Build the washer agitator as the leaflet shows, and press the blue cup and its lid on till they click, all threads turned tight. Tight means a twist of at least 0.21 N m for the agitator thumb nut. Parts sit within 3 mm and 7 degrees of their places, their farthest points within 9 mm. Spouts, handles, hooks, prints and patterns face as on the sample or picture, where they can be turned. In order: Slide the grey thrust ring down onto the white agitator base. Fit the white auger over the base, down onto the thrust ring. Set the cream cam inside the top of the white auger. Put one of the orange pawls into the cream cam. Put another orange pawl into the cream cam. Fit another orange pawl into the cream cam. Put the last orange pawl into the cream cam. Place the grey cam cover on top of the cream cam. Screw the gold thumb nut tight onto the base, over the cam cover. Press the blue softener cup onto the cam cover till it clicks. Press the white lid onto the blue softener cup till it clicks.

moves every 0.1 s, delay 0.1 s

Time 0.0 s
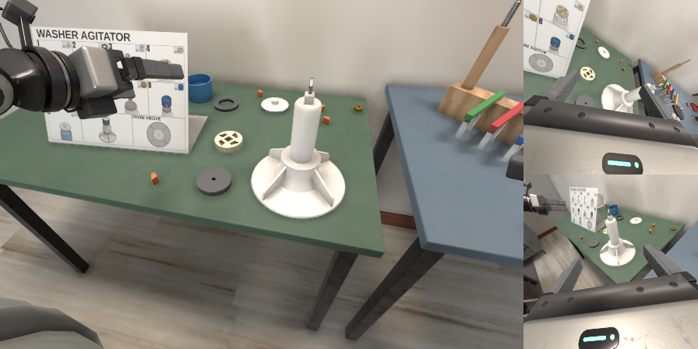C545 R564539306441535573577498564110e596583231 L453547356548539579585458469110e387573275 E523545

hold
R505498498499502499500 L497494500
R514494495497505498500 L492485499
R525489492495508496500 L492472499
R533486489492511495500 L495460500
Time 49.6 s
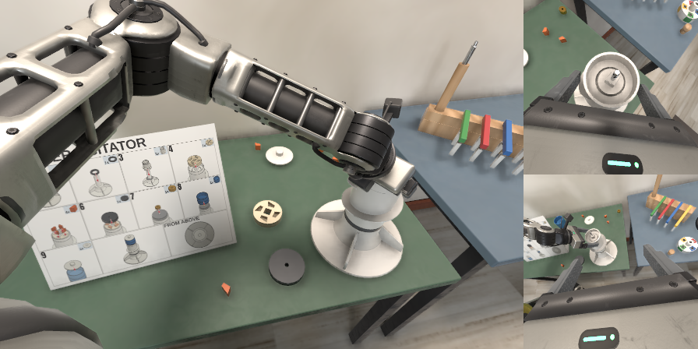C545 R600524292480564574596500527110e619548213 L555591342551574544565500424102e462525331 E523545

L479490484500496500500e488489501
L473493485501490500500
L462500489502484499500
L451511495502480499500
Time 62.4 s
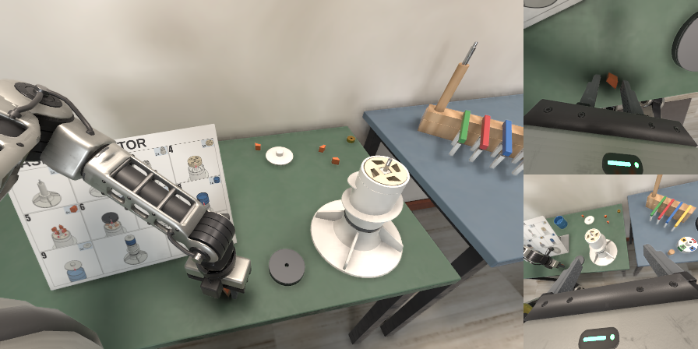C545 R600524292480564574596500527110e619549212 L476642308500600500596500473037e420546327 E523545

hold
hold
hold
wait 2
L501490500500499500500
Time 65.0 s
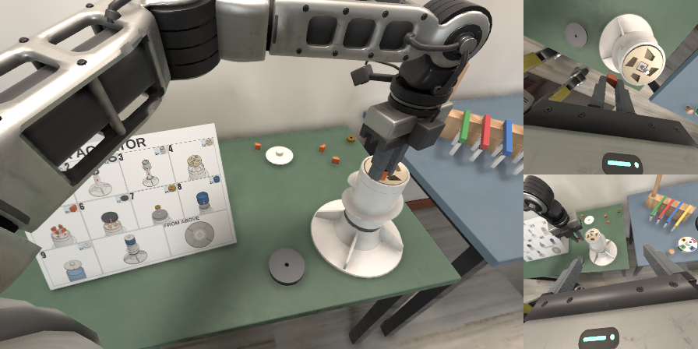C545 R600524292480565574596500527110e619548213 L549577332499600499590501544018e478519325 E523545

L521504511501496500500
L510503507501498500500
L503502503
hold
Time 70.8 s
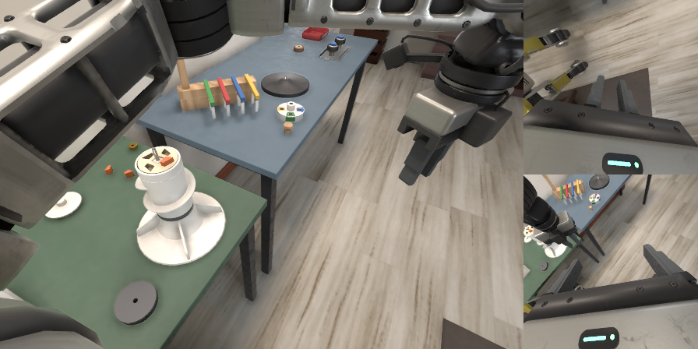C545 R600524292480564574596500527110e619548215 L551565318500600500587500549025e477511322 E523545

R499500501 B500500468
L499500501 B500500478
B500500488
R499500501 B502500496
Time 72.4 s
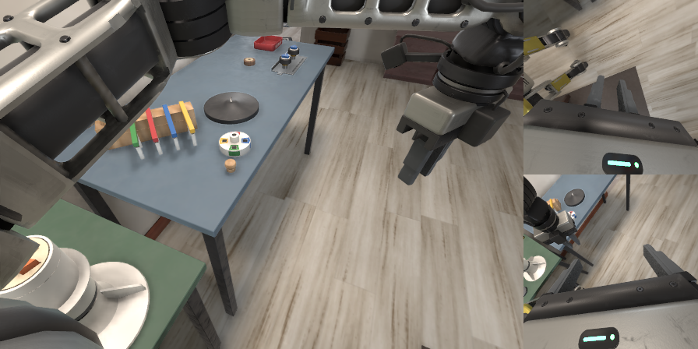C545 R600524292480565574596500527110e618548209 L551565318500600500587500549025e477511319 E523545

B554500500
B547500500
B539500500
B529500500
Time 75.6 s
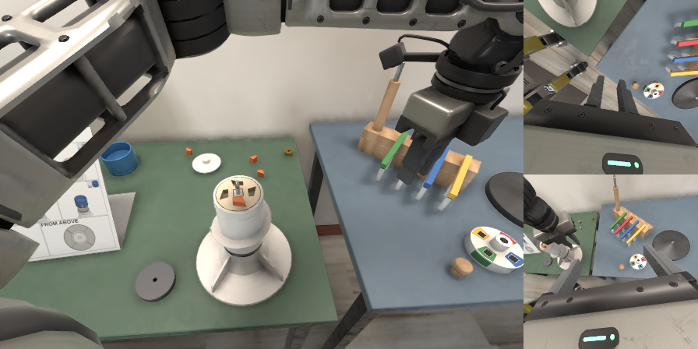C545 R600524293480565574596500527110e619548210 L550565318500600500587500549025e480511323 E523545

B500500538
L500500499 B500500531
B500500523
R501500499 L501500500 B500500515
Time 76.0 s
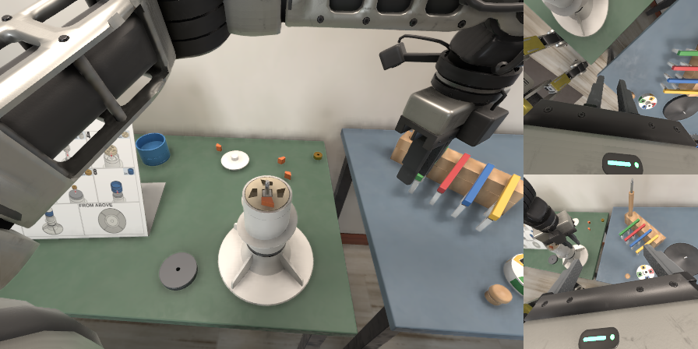C545 R600524293480565574596500527110e619548212 L550565318500600500587500549025e479511323 E523545

B500500507
L501500499
hold
hold
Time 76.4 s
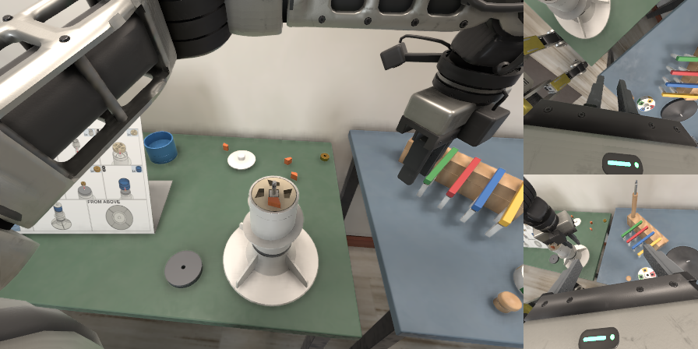C545 R600524293480564574596500527110e619548213 L550565318500600500587500549025e479511323 E523545

hold
R500501500 L500501500
R500505500e500505500 L500505500e500505500
R500512500e500512500 L500512500e500512500
R500519500e500519500 L500519500e500519500
R500524500e500523498 L500524500e500523500
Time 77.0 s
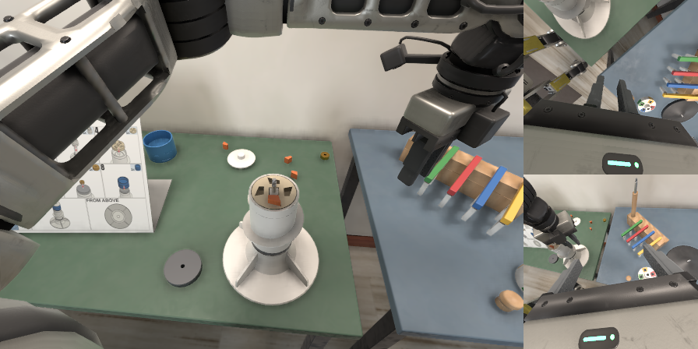C545 R600524293480565574596500527110e619548212 L550565318500600500587500549025e479511323 E523545

R500527500e499525497 L500527500e500524501
R500523500e499522498 L500523500e500521501
R500518500e500518500 L500518500e500518500
R500517500e501518501 L500517500e500518500
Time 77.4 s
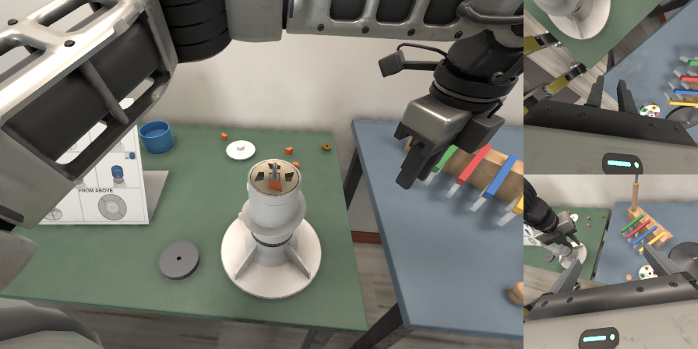C545 R600526293480564574596500527110e619550211 L550567318500600500587500549025e479512323 E523545

R500519500e500519501 L500519500e500519500
R500518500e500518500 L500518500e500518500
R500518500e500518500 L500518500e500518500
R500518500e500518500 L500518500e500518500
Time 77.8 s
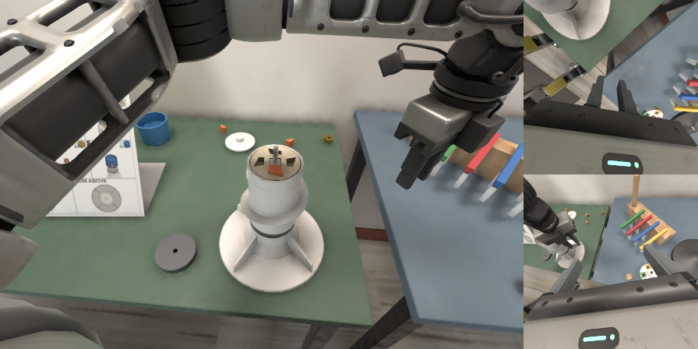C545 R600526293480564574596500527110e619550212 L550567318500600500587500549025e479512323 E523545

R500516500e501517501 L500515500e500517499
R500510500e501513504 L500510500e500514499
hold
R500500500 L500500500
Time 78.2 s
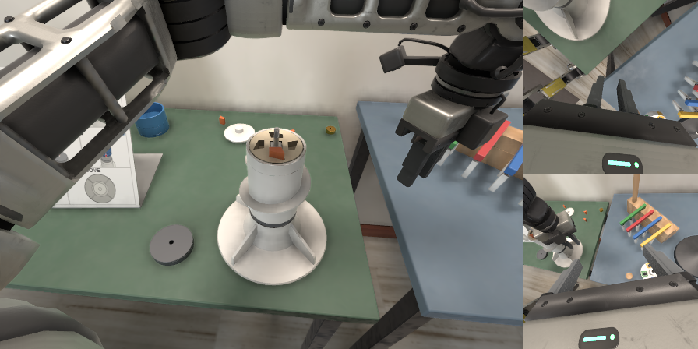C545 R600524293480565574596500527110e619548212 L550565318500600500587500549025e479511323 E523545

hold
hold
hold
L494502510502501501500
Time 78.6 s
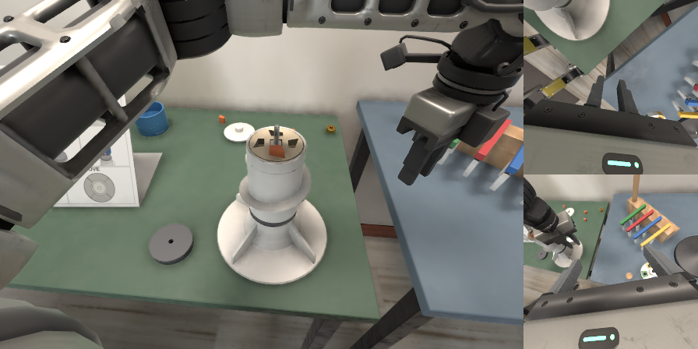C545 R600524293480564574596500527110e619548213 L550565318500600500587500549025e479511323 E523545

L488503522504502502500
L481504534506504503500
L476505543507505504503
L471507550509506505500
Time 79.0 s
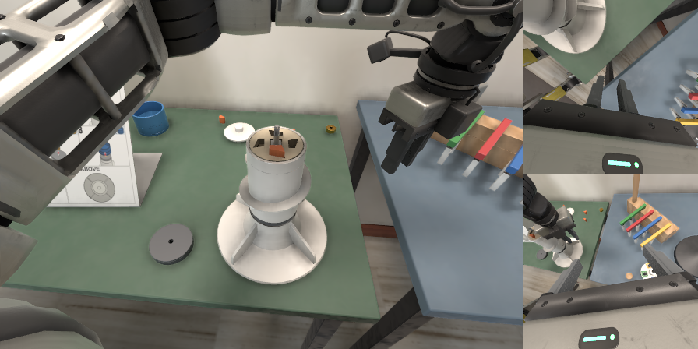C545 R600524293480564574596500527110e619548213 L546566327497600506589500546025e475511324 E523545

L468509553510506505500
L466510552510506504500
L464511551510506504500
L462512550511507505500
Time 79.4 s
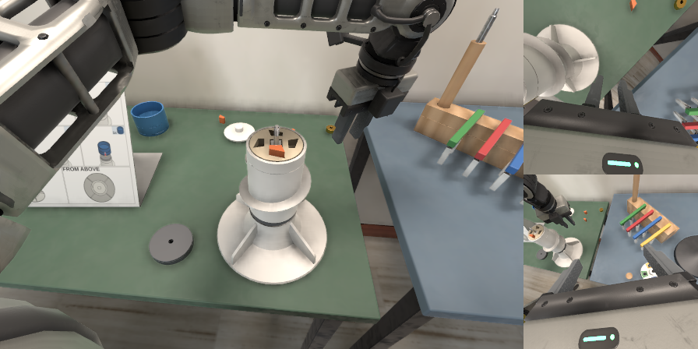C545 R600524293480564574596500527110e619548213 L532570350492598520592500538028e465512328 E523545

L462512549511507504503
L462513547511506503500
L461514547511506503504
L461515546511506503500
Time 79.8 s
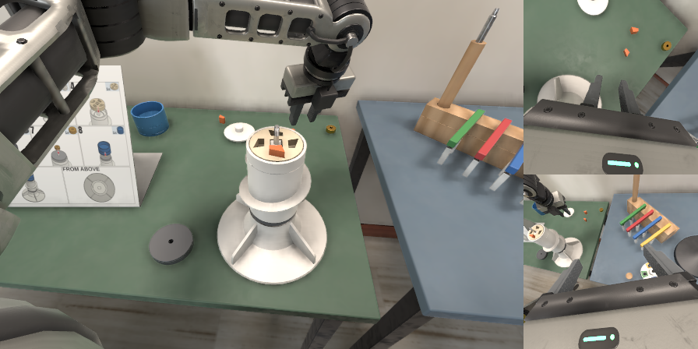C545 R600524293480564574596500527110e619548213 L515575372489592537596500529031e453514331 E523545

L460516545511506503500
L460516544511506503500e475508500
L460516544511506502500e478508500
L460517543511507502500
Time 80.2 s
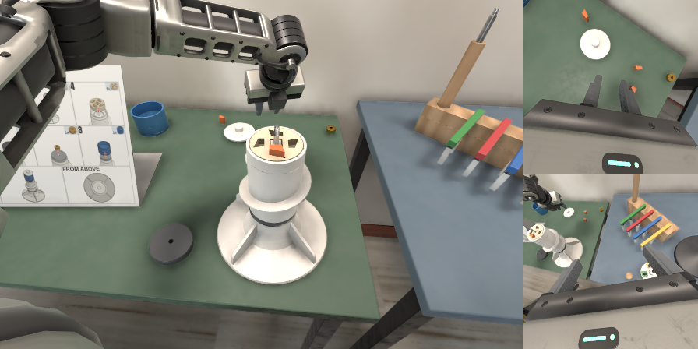C545 R600524293480564574596500527110e619548213 L498582392489584552598500520032e442518332 E523545

L459518542511507502503
L460520542511506501500
L461521541511506501500
L465521536511505501500
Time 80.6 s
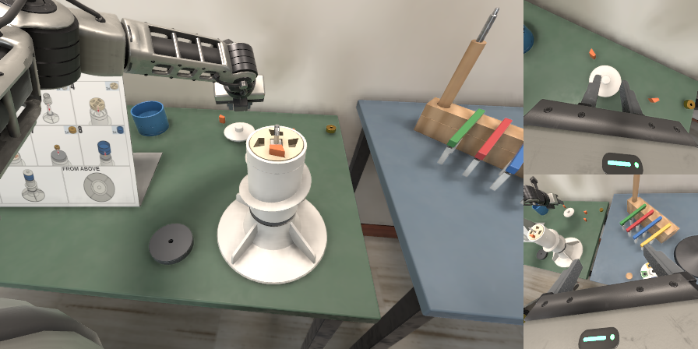C545 R600524293480564574596500527110e619548213 L480590412493574567600500510035e432525332 E523545

L471519531509505500500
L480516523507504500500
L488513515505502500503
L496508507
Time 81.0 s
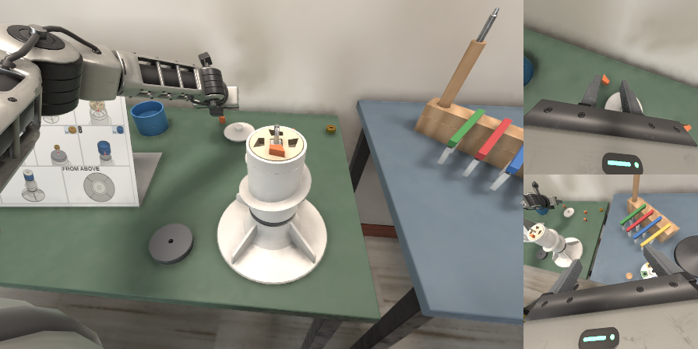C545 R600524293480565574596500527110e619548213 L467599426498565576600501502035e429533331 E523545

hold
hold
hold
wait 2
L500493500e498493499
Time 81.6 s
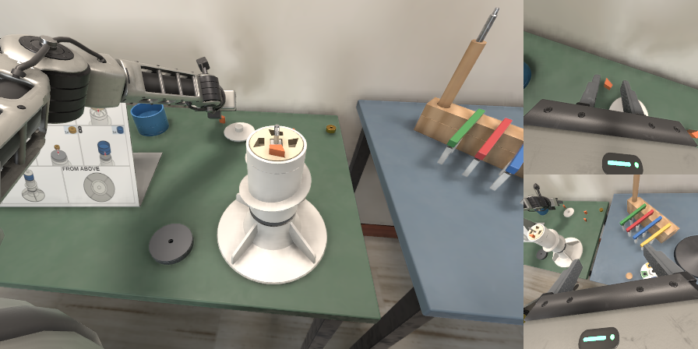C545 R600524293480564574596500527110e619548213 L466601427499563577600500501038e430535331 E523545

L500485500e497489500
L500479500e495486499
L500477500
L500480500
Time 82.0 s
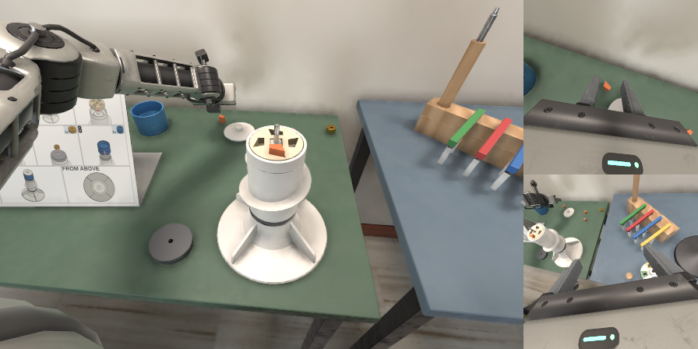C545 R600524293480565574596500527110e619548213 L466595427499563578600500501038e429531331 E523545

L499485500
L500492500
hold
hold
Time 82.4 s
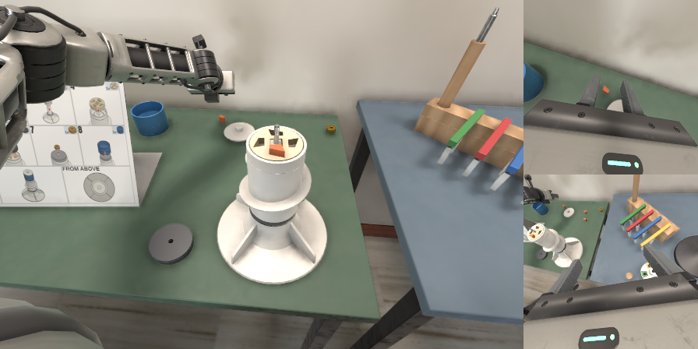C545 R600524293480564574596500527110e619548213 L466588427499563577600500501038e427527331 E523545

hold
hold
B500500495
B500500483
B500500466
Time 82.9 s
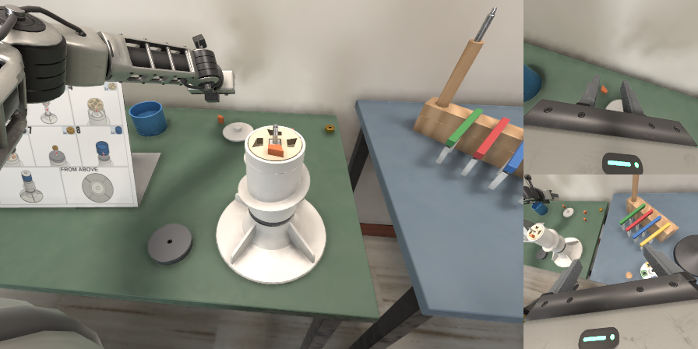C545 R600524293480565574596500527110e619548214 L466589427499563577600500501038e426527330 E523545

R501500499 L502499500500501500500 B500500451
B500500441
L501500500 B500500437
R500500499 L501500500 B500500440
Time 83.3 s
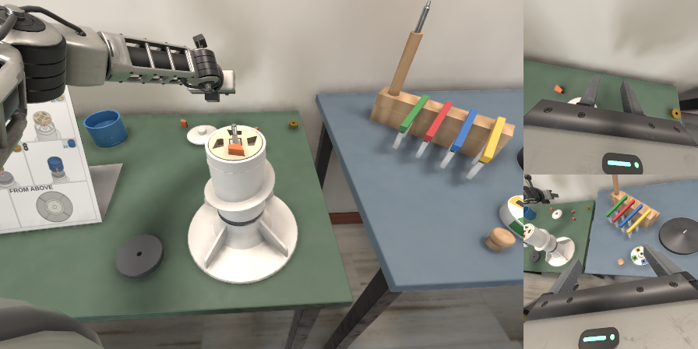C545 R600524292480564574596500527110e619548216 L467588427499563577600500501038e424527329 E523545

B500500450
L499500500 B500500464
R499500501 B500500481
L498500500
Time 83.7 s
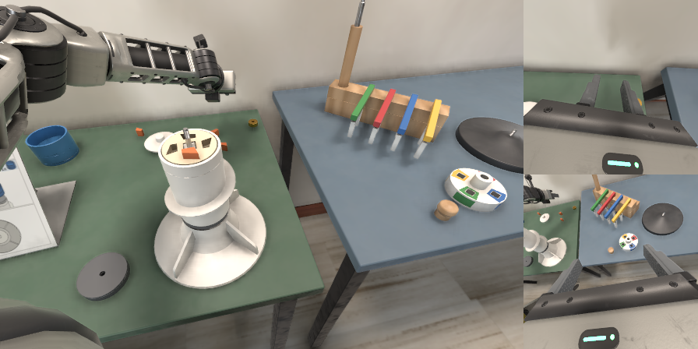C545 R600524292480564574596500527110e619548213 L467588427499563577600500501038e426527330 E523545

R499500502 L497500500
L499500500
hold
hold
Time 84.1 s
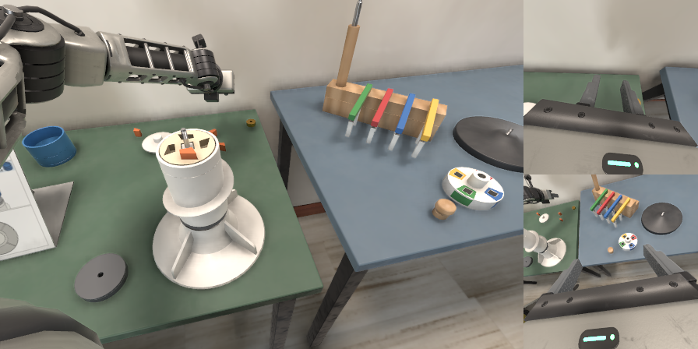C545 R600524293480564574596500527110e619548213 L466588427499563577600500501038e427527331 E523545

hold
R500501500 L500501500
R500506500e500506500 L500506500e500506500
R500514500e500514500 L500514500e500514500
R500521500e500520499 L500521500e500520500
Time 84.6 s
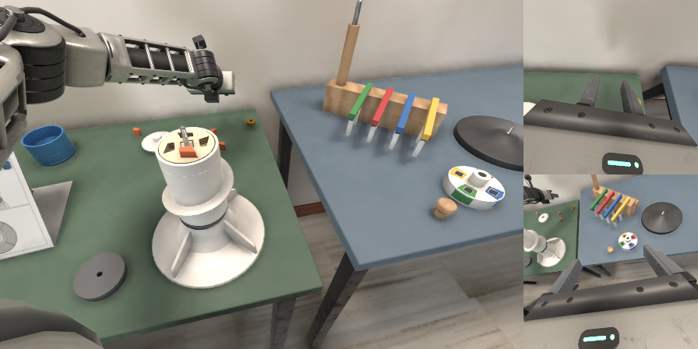C545 R600524293480564574596500527110e619548213 L466589427499563577600500501038e427527331 E523545

R500524500e500523498 L500524500e501523500
R500524500e500524499 L500524500e500523500
R500520500e500521502 L500520500e500521500
R500512500e501514503 L500512500e499515500
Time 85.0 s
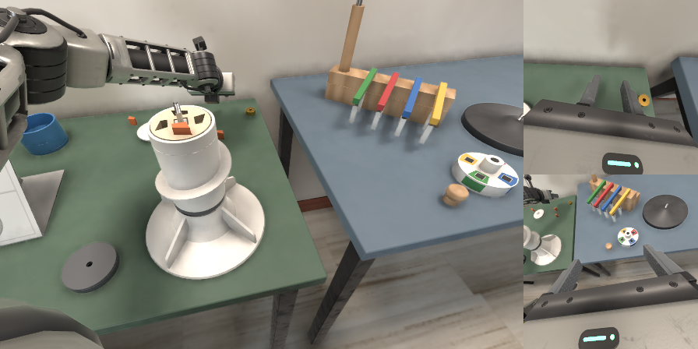C545 R600525293480564574596500527110e619548212 L466589427499563577600500501038e427527331 E523545

R500504500
hold
L500500500
hold
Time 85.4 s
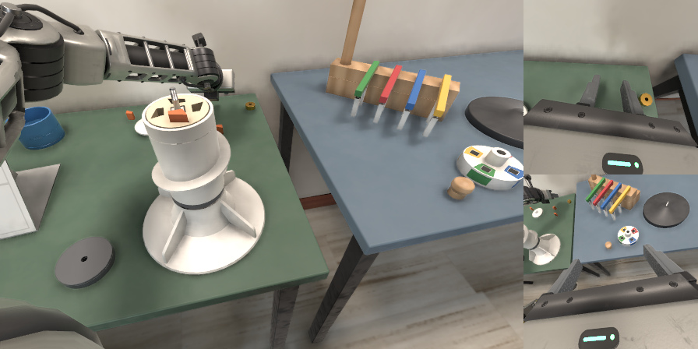C545 R600523293480564574596500527110e619548213 L466588427499563578600500501038e427527331 E523545

hold
L491498498498499500500
L481495496495498500500
L469493494492498500500
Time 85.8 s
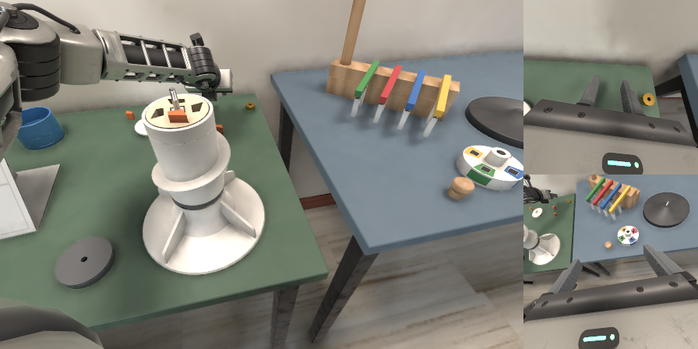C545 R600523293480564574596500527110e619548213 L463587427498565576600500502038e426527330 E523545

L461493491490497499500
L453494489489496499500
L449495488487496499500
L447497488486496499500
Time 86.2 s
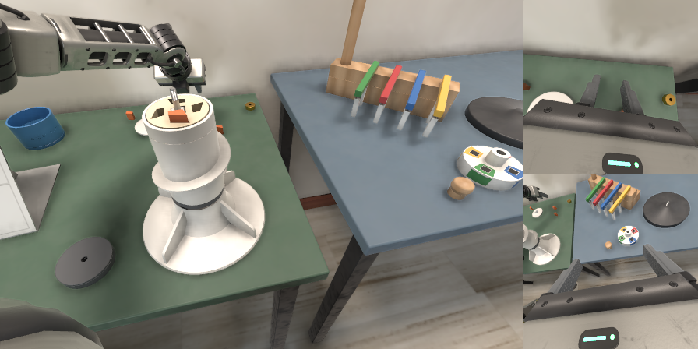C545 R600523293480564574596500527110e619548213 L445585423496576565600500507038e416524327 E523545

L446499487487496499500
L446501487487496498500
L448502487487496498500
L454504488488496499500
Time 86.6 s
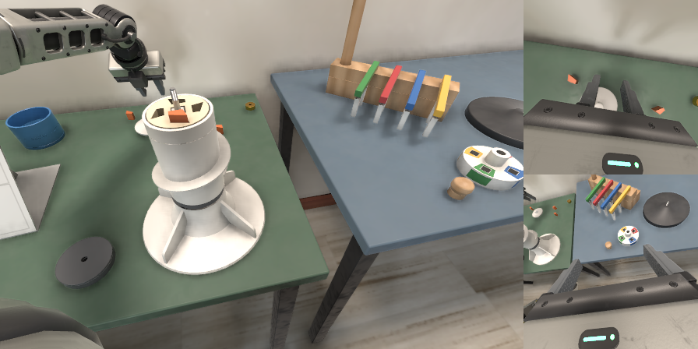C545 R600523293480564574596500527110e619548213 L421584418494588548599499513038e408524323 E523545

L461505490490497499500
L472507493493498499500
L482507496495498499500
L491505498
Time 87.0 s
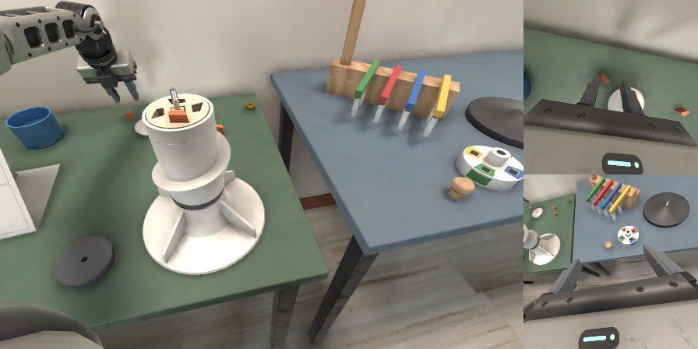C545 R600523293480564574596500527110e619548213 L406587414495593535599499517038e407526323 E523545

hold
hold
L500507502
L499513504500501501500
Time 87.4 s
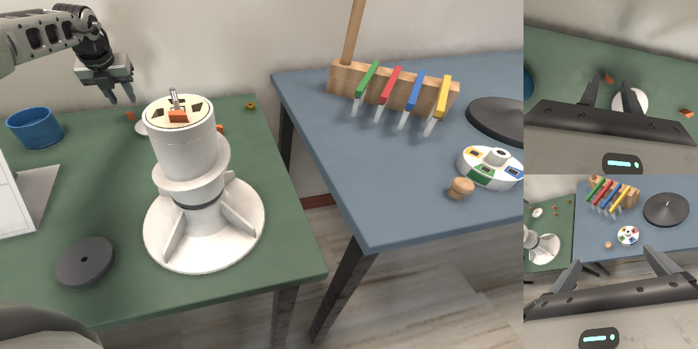C545 R600523293480564574596500527110e619548213 L405588414494594534598499518038e408527323 E523545

L499516505
L500516504
L500516502
L500513501
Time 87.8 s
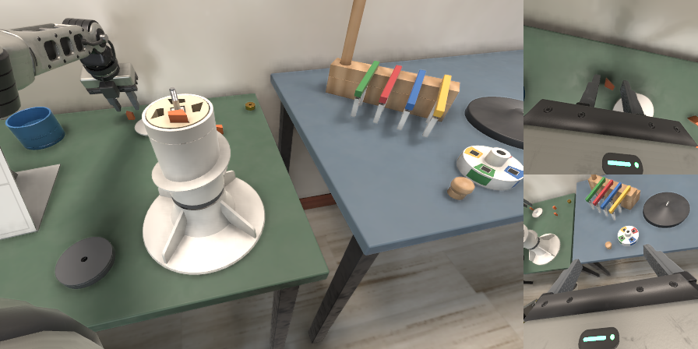C545 R600523293480564574596500527110e619548213 L404595415494594534599500517038e413531325 E523545

L500507500
hold
hold
hold
L499499500500500500476
